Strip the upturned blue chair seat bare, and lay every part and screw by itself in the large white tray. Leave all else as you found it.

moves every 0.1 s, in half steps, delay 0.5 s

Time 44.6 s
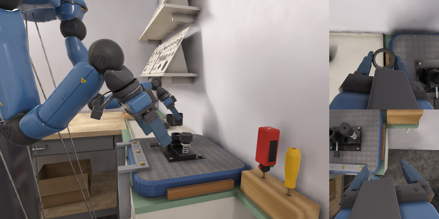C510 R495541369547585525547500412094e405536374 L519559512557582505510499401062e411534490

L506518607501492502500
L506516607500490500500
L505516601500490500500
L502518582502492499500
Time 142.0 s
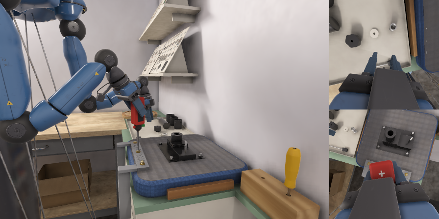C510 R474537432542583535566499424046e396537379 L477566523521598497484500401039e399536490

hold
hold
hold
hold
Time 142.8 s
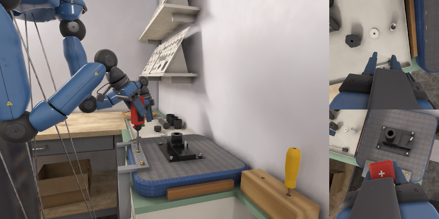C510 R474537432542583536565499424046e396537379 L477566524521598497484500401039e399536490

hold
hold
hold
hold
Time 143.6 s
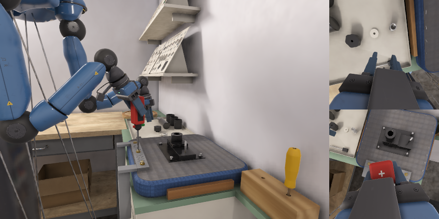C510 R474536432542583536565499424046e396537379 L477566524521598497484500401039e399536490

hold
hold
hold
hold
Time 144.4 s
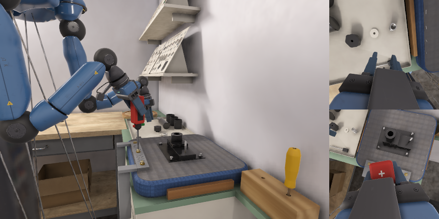C510 R474536432543583536565499424046e396537379 L477566524521598497484500401039e399536490

R502480504
R498460514
R491454530500498500500
R481474559500494500500
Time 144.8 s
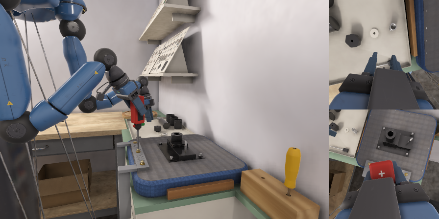C510 R474536432543583536565499424046e396537379 L477566524521598497484500401039e399536490

R473494586500490500500
R471504596500490500500
R475508590502492499500
R484518560502494499500
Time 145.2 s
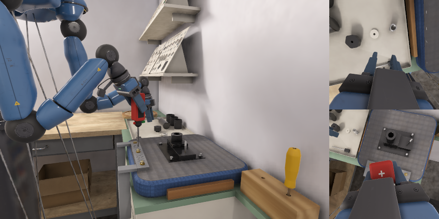C510 R475532433541584536566500424046e400537382 L478567524520598497484500401039e399537490

R492530527
R497522506
hold
hold
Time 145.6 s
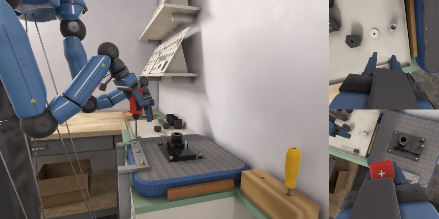C510 R470529450539584537570499428046e405536389 L477566524521598497484500401039e399536490

hold
R498506501
R497516499
R497520499
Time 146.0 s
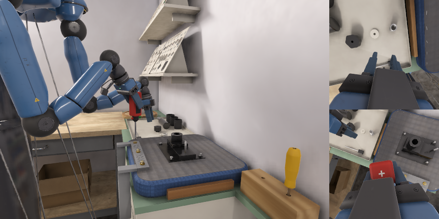C510 R468534459538584539572500430046e404536390 L478567524520598497484500401039e399536490

R497520499
R499516498
R500516500
R503518501499498503500
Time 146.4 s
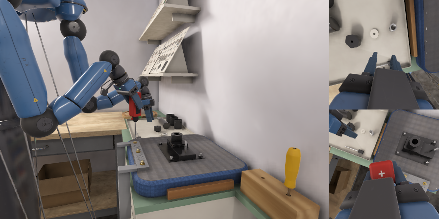C510 R467535458538584539572500430046e403536389 L477567524521598497484500401039e399536490

hold
hold
hold
R500516500
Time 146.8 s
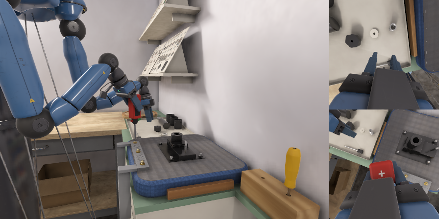C510 R467537458539583539571500430046e402536388 L477566523521598497484500401039e399536490

hold
hold
hold
hold
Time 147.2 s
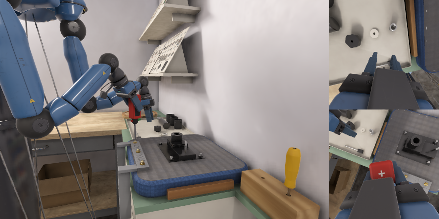C510 R467537458538583540572500431046e402536388 L477567524521598497484500401039e399536490

hold
hold
hold
hold
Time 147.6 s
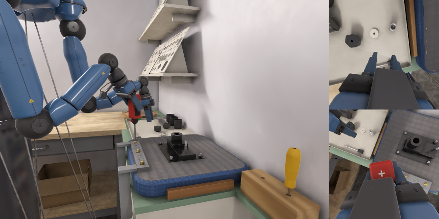C510 R467537458539583540572500431046e402536387 L477566523521598497484500401039e399536490

hold
hold
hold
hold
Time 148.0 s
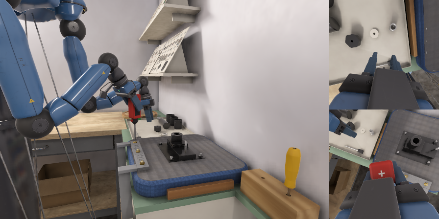C510 R467537458539583540572500431046e402536388 L477566523521598497484500401039e399536490

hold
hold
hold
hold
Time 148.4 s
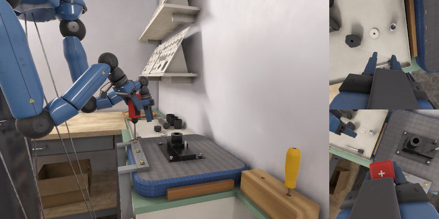C510 R467536458539583540572500431046e402536388 L477566523521598497484500401039e399536490

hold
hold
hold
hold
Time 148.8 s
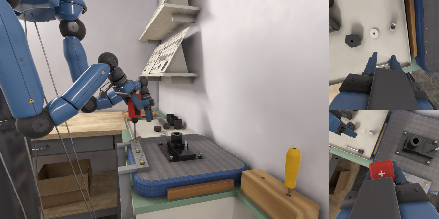C510 R467536458539583540572500431046e402536388 L477566523521598497484500401039e399536490

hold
R503522501
R503506501
R503484501
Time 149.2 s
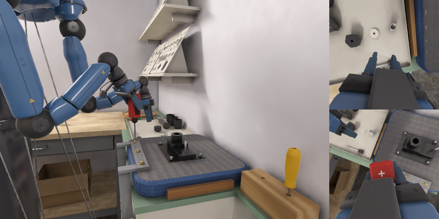C510 R467536458539583540572500431046e402536388 L477566523521598497484500401039e399536490

R505462502
R514452502500502500500
R539472502500504500500
R567496503500506500500
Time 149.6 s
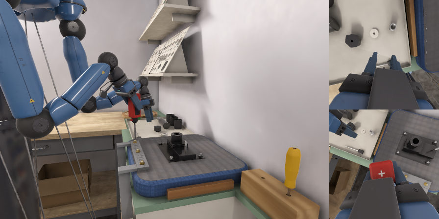C510 R467536458539583540572500431046e402536388 L477566523521598497484500401039e399536490

R583506504499508498500
R590510505501508497500
R586510505502506499500
R574512504500506500500
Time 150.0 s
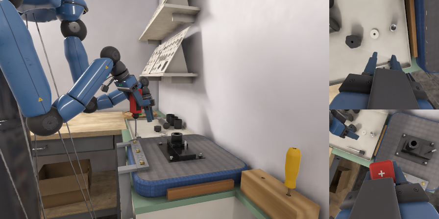C510 R469530459538584539572500430046e407535392 L478567524520598497484500401039e399536490

R547520503
R516526501
R500518500
hold
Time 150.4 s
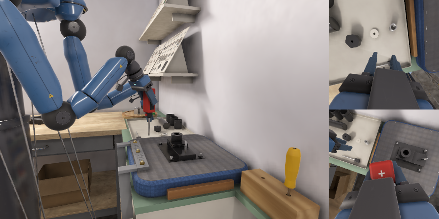C510 R486531460540584537568500427046e416532397 L477566524521598497484500401039e399536490

hold
hold
R498508501
R497516499
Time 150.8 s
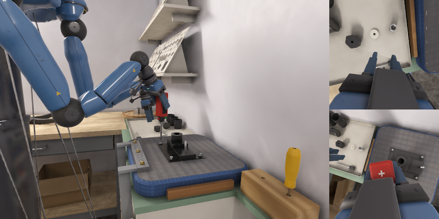C510 R497536460541584536566500425046e421530399 L478567524520598497484500401039e399536490

R497520499
R497520499
hold
R500518500
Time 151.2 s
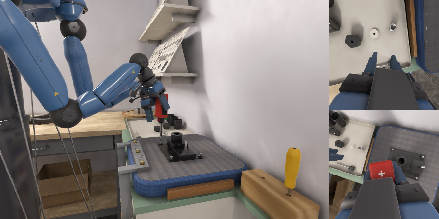C510 R497536460541584536566500425046e420530398 L477567524521598497484500401039e399536490

hold
R503518501499500503500
hold
hold
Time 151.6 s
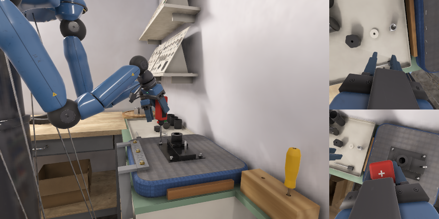C510 R497539460541584536566500425046e419531397 L477566523521598497484500401039e399536490

hold
hold
hold
hold
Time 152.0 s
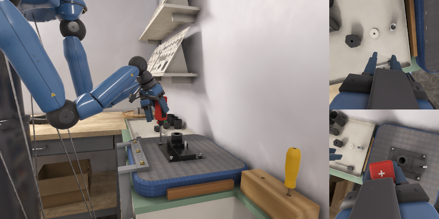C510 R497539460542584536566500425046e418531397 L477567523521598497484500401039e399536490

hold
hold
hold
hold
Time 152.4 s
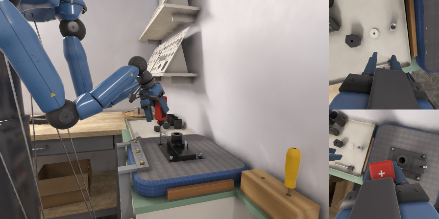C510 R496539460542583536566500425046e418531397 L477566523521598497484500401039e399536490

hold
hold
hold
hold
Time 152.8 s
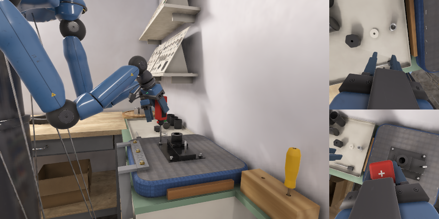C510 R496539460542583536566500425046e418531397 L477566523521598497484500401039e399536490

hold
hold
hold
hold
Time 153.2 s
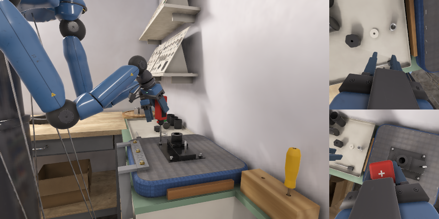C510 R496539460542583536566500425046e418531397 L477566523521598497484500401039e399536490

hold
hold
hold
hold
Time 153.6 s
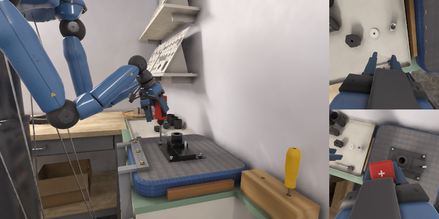C510 R496538460542583536566500425046e419531397 L477566523521598497484500401039e399536490

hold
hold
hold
R503522501
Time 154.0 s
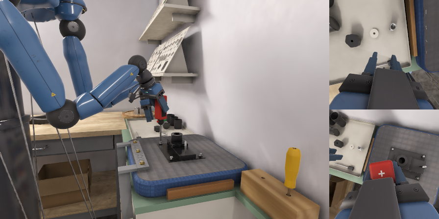C510 R496538460542583536566499425046e419531397 L477566523521598497484500401039e399536490

R503506501
R503484501
R506462503
R514448509500502500500
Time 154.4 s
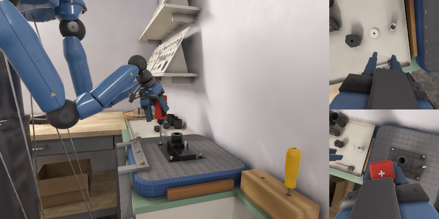C510 R496538460542583536566500425046e419531397 L477566523521598497484500401039e399536490

R534462523500504500500
R560480537500506500500
R579494535502508499500
R590502525502508499500
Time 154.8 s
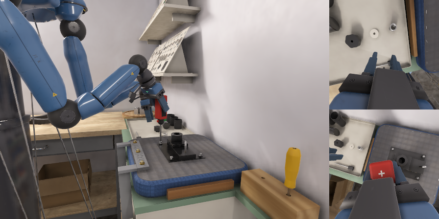C510 R497537460541584536566500425046e419531398 L477567524521598497484500401039e399537490

R589510510499508498500
R576516499499506498500
R546524497
R518528495502502499500
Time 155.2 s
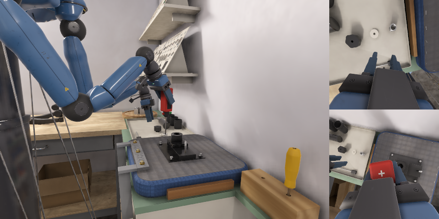C510 R505530465542584534564500423046e429525405 L477566523521598497484500401039e399536490

R501518497
R497504499
hold
hold
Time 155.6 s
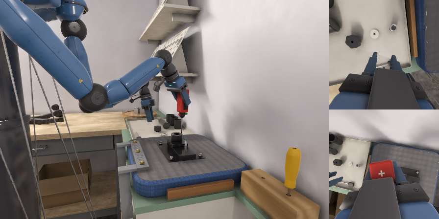C510 R524532469543584532559500420046e439518409 L478567524520598497484500401039e399536490

R500508500
R499516498
R496520497
R497518499
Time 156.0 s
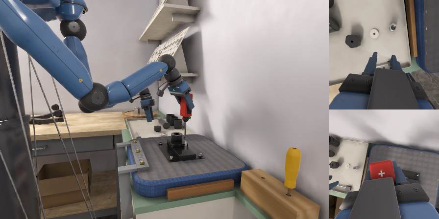C510 R526536468544584532559500419046e439518408 L477566524521598497484500401039e399536490

R500516500
R500516500
hold
hold
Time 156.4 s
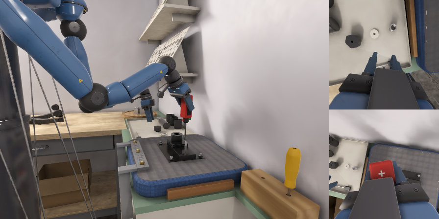C510 R526539468544584532559500419046e439518408 L478567524520598497484500401039e399536490

hold
R500516500
hold
hold
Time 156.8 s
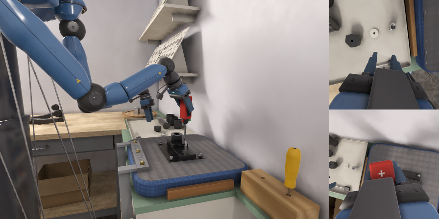C510 R526539468545583532559500419046e438519408 L477566523521598497484500401039e399536490

hold
hold
hold
hold
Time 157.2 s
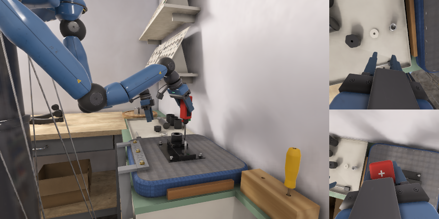C510 R526539468544584532559500419046e438519408 L477566523521598497484500401039e399536490

hold
hold
hold
hold
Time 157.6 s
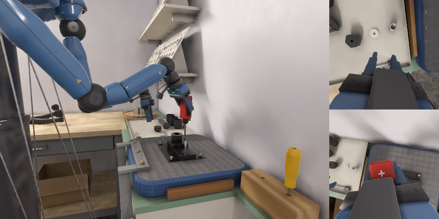C510 R526539468545584532559500419046e438519408 L477566523521598497484500401039e399536490

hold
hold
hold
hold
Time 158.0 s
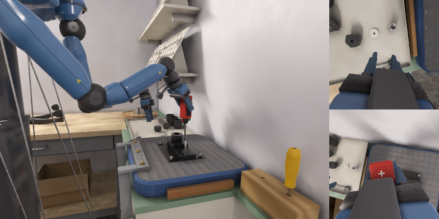C510 R526539468545583532559500419046e438519408 L477566523521598497484500401039e399536490

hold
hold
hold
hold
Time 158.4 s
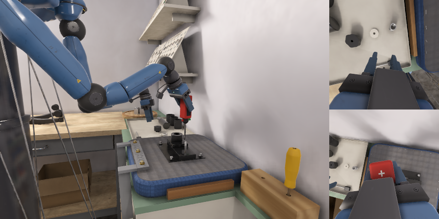C510 R526538468545583532559500419046e438519408 L477566523521598497484500401039e399536490

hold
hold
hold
R502522499
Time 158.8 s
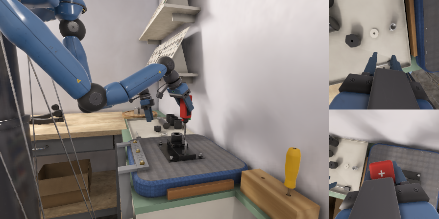C510 R526538468545583532559500419046e438519408 L477566523521598497484500401039e399536490

R503502501
R504478500
R514456493
R526448480500504500500
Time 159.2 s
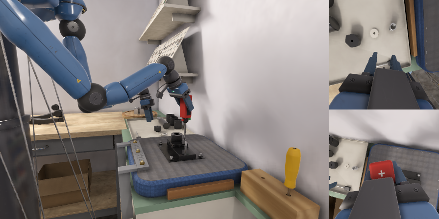C510 R526538468545583532559500419046e438519408 L477566523521598497484500401039e399536490

R548464462500508500500
R570480443499510498500
R577488426499510498500
R571494416500510500500
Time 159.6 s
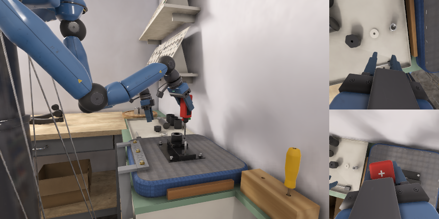C510 R526537468544584532559500419046e439518408 L478567524520598497484500401039e399537490

R559498406500512500500
R550498402502512499500
R543498401502510499500
R542496399499510498500
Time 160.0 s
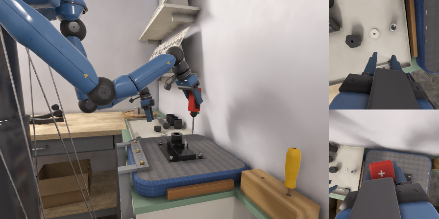C510 R537529460545584530555500416046e447513407 L477566524521598497484500401039e399536490

R545498400499512498500
R546500402500512500500
R546498402500510500500
R545498400500510500500
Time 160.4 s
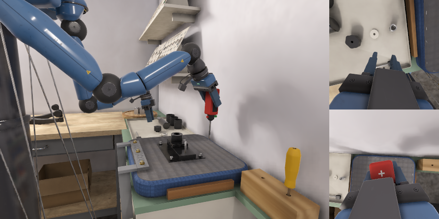C510 R551529440548584526547501412046e454510399 L478567524520598497484500401039e399536490

R545498400500512500500
R545498400499512498500
R542500404499510498500
R538504413500510500500
